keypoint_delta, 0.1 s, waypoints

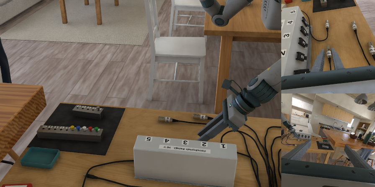R 139 384 1723, -49 7 -87, -87 -14 48, 128. L 185 709 916, -64 76 11, 17 0 99, 26. Camera 761, -2 50 86, 100 3 0

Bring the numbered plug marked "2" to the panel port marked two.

R500500499500500501500500501 L500528500
